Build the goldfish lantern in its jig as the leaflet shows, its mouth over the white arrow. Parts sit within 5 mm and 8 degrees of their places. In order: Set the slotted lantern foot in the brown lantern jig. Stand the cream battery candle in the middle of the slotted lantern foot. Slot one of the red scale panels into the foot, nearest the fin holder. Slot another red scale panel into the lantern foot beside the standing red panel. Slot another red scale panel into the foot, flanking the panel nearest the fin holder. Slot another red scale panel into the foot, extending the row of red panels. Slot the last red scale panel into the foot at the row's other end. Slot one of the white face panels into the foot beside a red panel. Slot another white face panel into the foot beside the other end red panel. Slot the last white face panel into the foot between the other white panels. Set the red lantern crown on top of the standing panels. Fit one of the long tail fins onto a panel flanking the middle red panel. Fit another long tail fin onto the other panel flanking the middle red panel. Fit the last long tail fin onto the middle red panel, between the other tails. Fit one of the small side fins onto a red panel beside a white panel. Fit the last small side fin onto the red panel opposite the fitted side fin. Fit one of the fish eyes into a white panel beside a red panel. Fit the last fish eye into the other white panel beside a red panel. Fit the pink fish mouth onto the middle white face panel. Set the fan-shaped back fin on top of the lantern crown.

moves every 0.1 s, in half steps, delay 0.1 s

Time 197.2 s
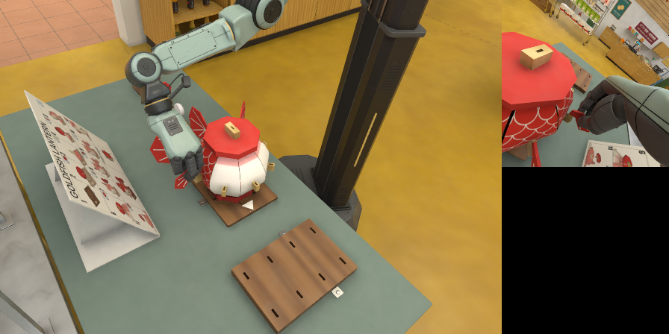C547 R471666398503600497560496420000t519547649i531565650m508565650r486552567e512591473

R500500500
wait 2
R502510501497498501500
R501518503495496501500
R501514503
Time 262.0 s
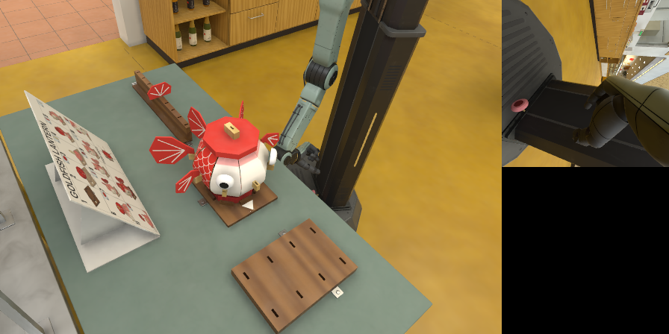C547 R590777512581559493509500600034t519520649i520593650m508553589r487548580e575671527

R500540500e500540500
R500540500e500540500
R500538500e501540503
R500540500e502540501
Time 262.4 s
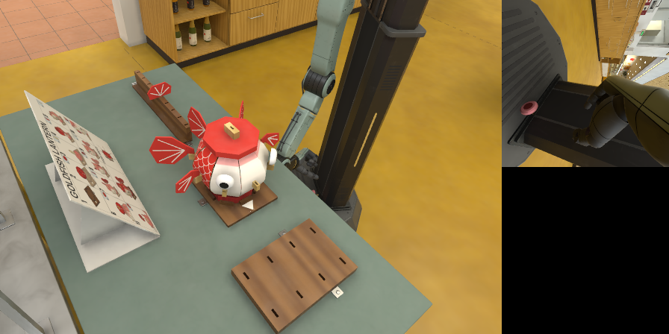C547 R590786512581559493509500600034t519520649i520593650m508553589r487548580e575679527

R500542500e500540500
R500540500e500540500
R500540500e500540500
R500538500e502540501
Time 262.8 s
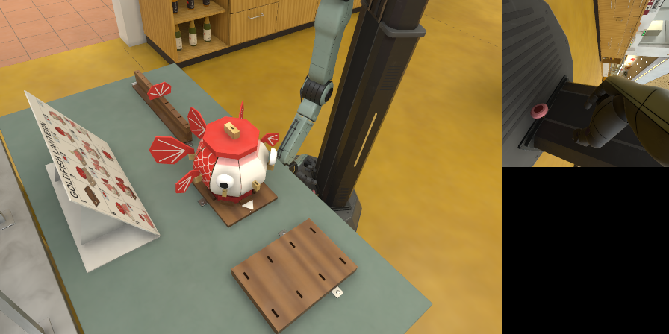C547 R590796512581559493509500600034t519520649i520593650m508553589r487548580e575691527

R500540500e500540500
R500538500e501540503
R500538500e502540501
R500540500e500540500
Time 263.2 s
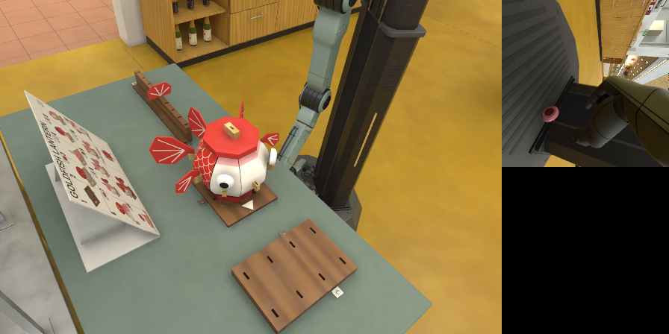C547 R590803512581559493509500600034t519520649i520593650m508553589r487548580e576697527

R500542500e500540500
R500540500e502540501
R500536500e504540505
R500530500e508540510
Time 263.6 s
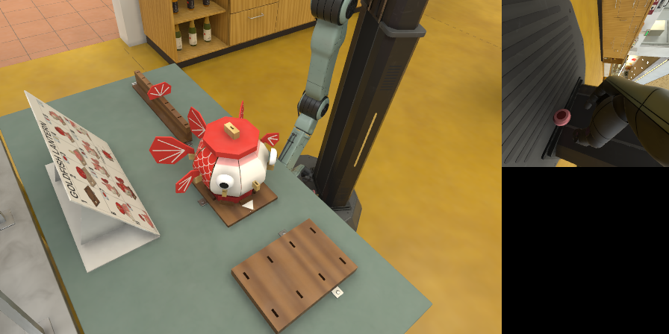C547 R590813512581559493509500600034t519520649i520593650m508553589r487548580e576708528

R500522500e508532510
R500516500e504520505
R500510500
R500504500
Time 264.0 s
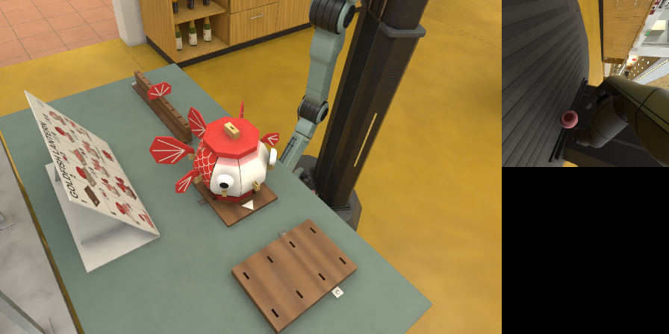C547 R590817512581559493509500600034t519520649i520593650m508553589r487548580e577713529

hold
hold
R492494498487500490500
R485488498474500480500
R485486498468502476500
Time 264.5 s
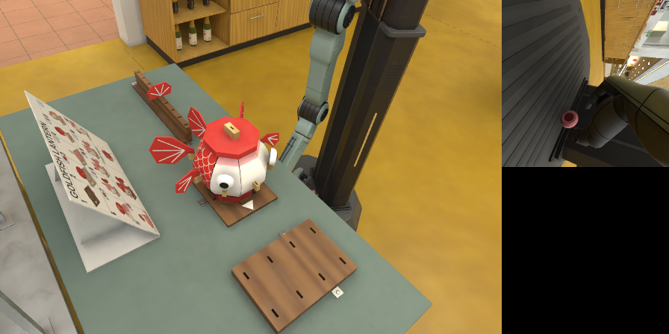C547 R589816512582556491509504600034t519520649i520593650m508553589r487548580e577713528

R487486499465500477500
R488488500464498479500
R491488499463498480500
R493488500459498483500
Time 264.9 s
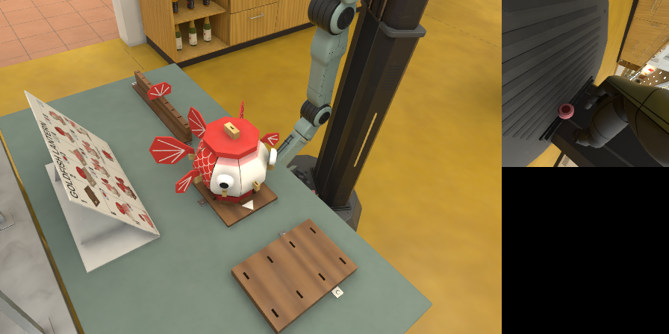C547 R586812511591536478512528595034t519520649i520593650m508553589r487548580e579713526

R495490501457496486500
R496492502456496488500
R497494501455496490500
R497494501454494491500
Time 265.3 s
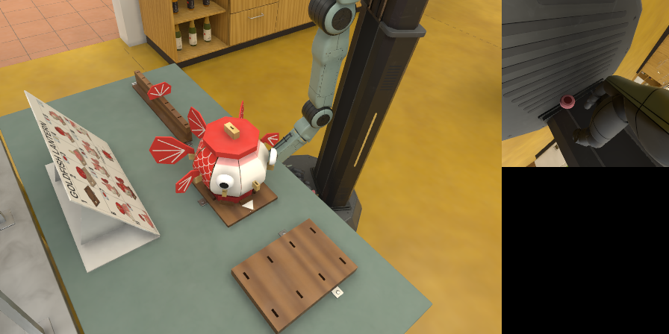C547 R585809511594516471516556582034t519520649i520593650m508553589r487548580e580713524

R500496500453492493500
R502498501452492495500
R501498503451492497500
R499498502451492501500
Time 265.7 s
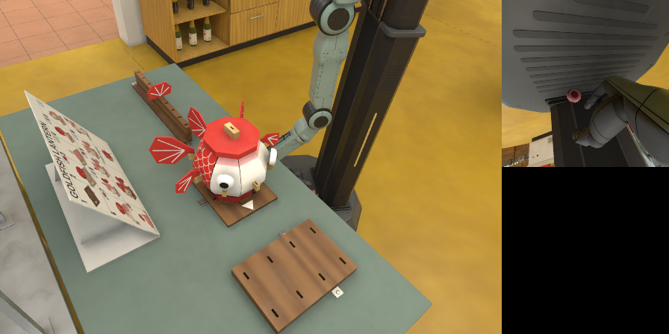C547 R585807511596500472516581557034t519520649i520593650m508553589r487548580e579713522

R500498500451492504500
R502500501451492504500
R502502501450492506500
R502500501449492507500
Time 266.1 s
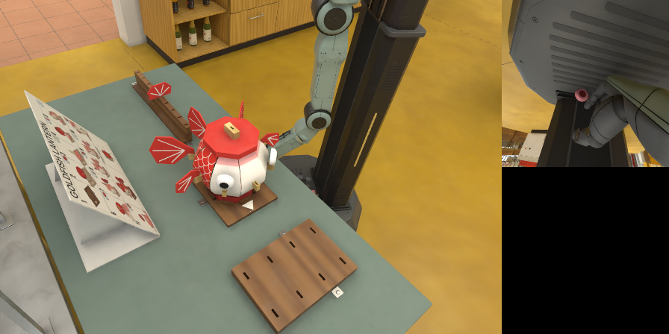C547 R585807512598492480513596524034t519520649i520593650m508553589r487548580e579713520

R502500501449492507500
R499502502450494510500
R499500502449494512500
R499500502451494513500
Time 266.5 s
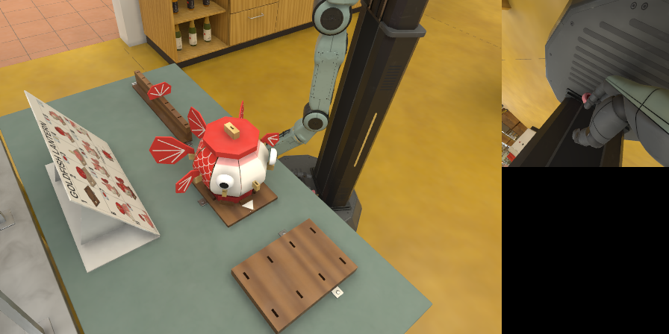C547 R585807513599492489505598480034t519520649i520593650m508553589r487548580e577714519

R499502502451496515500
R499502502452496518500
R500502500452496518500
R500502500453494521500
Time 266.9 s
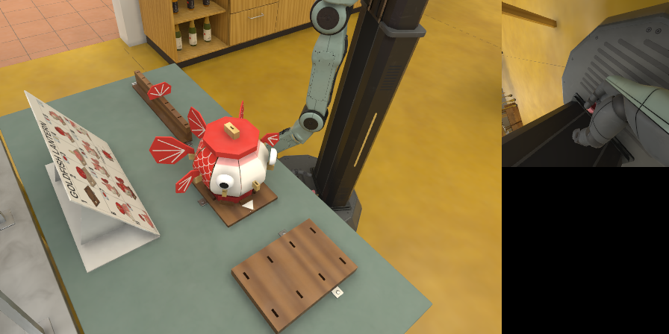C547 R585808513600502494495584446034t519520649i520593650m508553589r487548580e575714518

R502502501455494525500
R502504501456496527500
R502508501458496528500
R503510499459492529500
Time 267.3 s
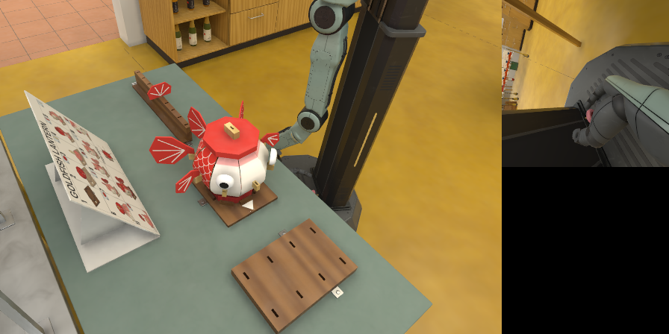C547 R586809513598517494485562423034t519520649i520593650m508553589r487548580e575714518

R505510499462490533500
R508512498464490534500
R509514496467488536500
R512514495469484537500
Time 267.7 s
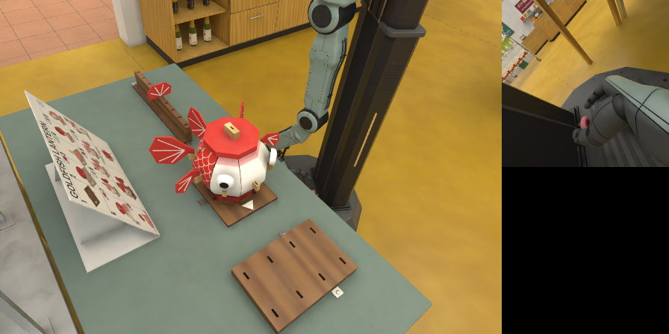C547 R586812513592539492478531407034t519520649i520593650m508553589r487548580e575714517

R515516495472482539500
R516516496478480538500
R516514496483480532500
R510510499492486518500
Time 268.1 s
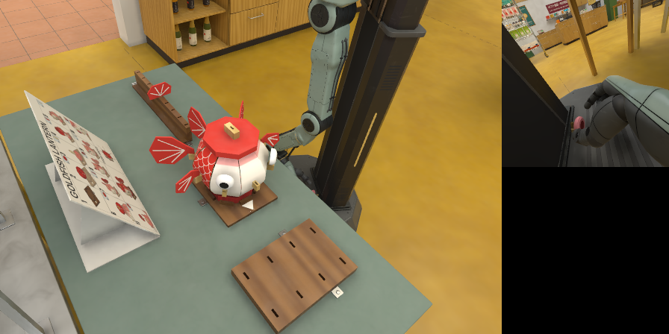C547 R589817512578562492486505401034t519520649i520593650m508553589r487548580e579713511

R504504500
hold
hold
R504510500
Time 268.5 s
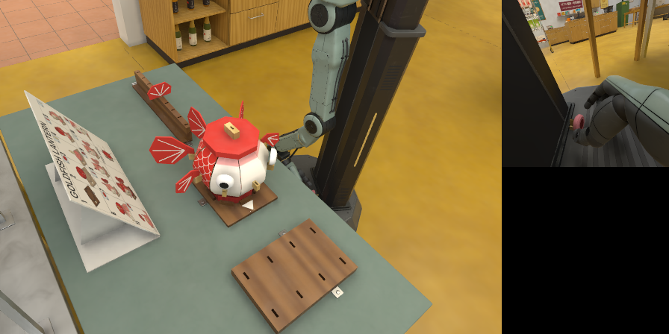C547 R590818512573568494492500400034t519520649i520593650m508553589r487548580e580713509

R511522502
R510524503
R511518502500498500500
R511514502
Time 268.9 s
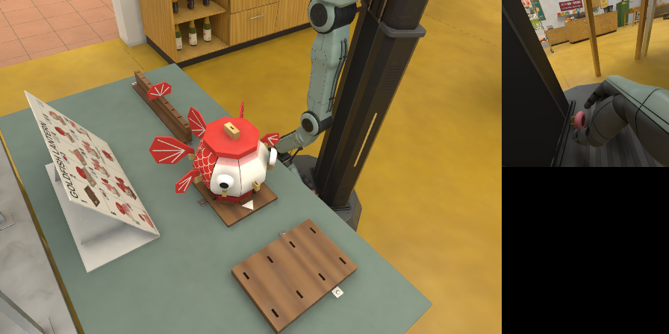C547 R592822512573568494491500400034t519520649i520593650m508553589r487548580e577713512

R510512499
R505506499
R503504499
R502502501
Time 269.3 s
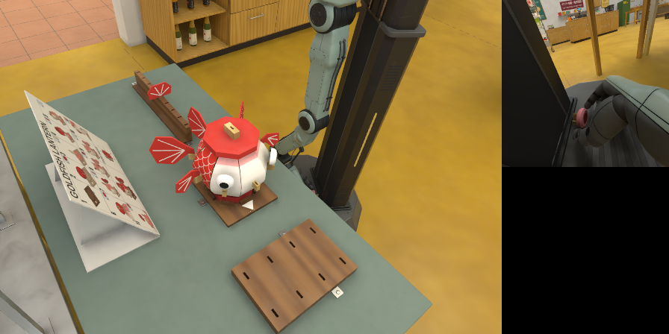C547 R594825512573568494492500400034t519520649i520593650m508553589r487548580e575714514

hold
hold
hold
R502502497
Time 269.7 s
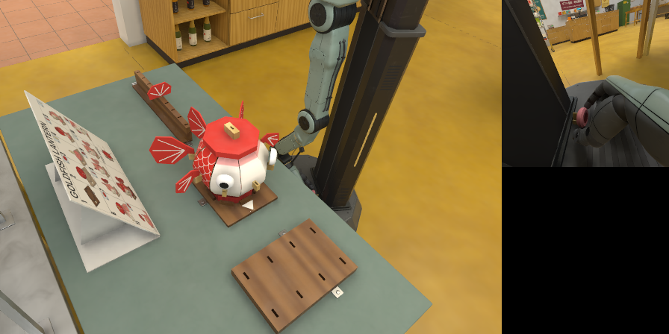C547 R594825512573568494492500400034t519520649i520593650m508553589r487548580e575714514

R501504494t500503500i500499500
R500502496t500506500i500495500
Rt500506500
Rt500504500i500495500
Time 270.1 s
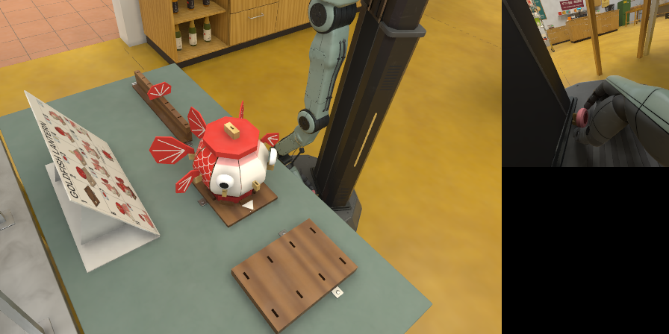C547 R594825511573568495492500400028t520524649i520590650m508553589r487548580e575714515

Rt500504500i500496500
Ri500496500
Rt500499500i500499500
Rt500504499i500496499m500500499r500500499
Rt501509498i501491498m500500496r500500497
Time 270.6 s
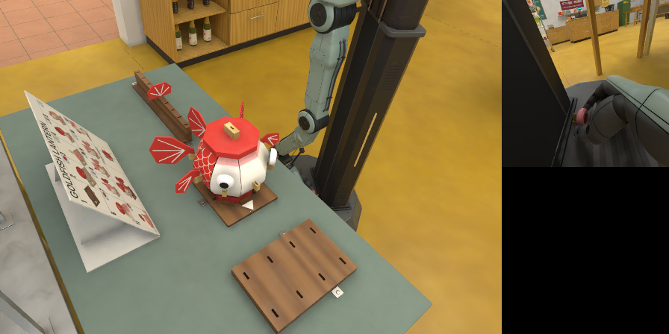C547 R594825511573568494492500400024t520526649i520587650m508553589r487548580e575714514

Rt501512498i501489498r500500496
Rm500500496r500500496
Ri501489498m500500496r500500497
Rm500500496r500500497
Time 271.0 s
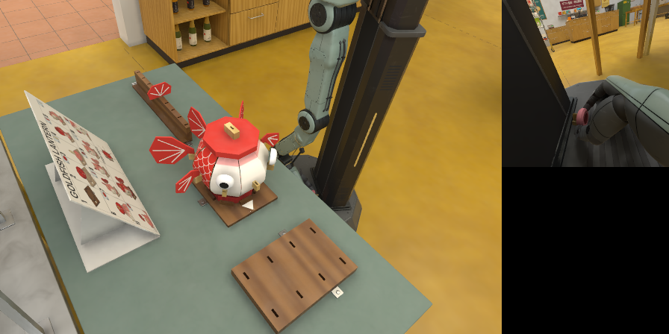C547 R594825511573568494492500400022t520528649i520585650m508553584r487548575e575714514

Rm500500496r500501497
hold
Rm500500497r500501497
R500496500m500500497r500501497e499496502
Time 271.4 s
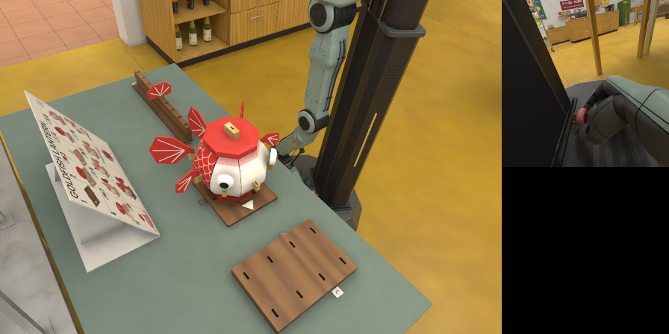C547 R594825511573568494492500400022t520528649i520585650m508553580r487549572e575714514

R500488500e499488502
R500478500m500501498r500501498e499478502
R500468500e499470502
R500462500e500462500
